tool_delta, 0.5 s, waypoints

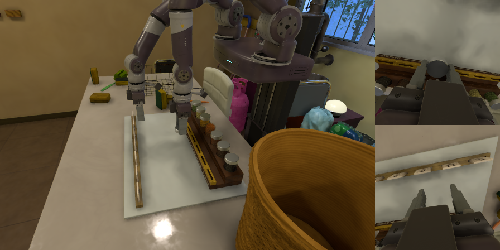R -194 462 805, 1 100 1, -25 0 97, 59. L -10 449 683, -1 100 0, -24 0 97, 47. Base. Camera 582, 2 54 84, 100 -3 0

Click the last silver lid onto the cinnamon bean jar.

R536466537501501500500 L387533495500499500490 B500500500
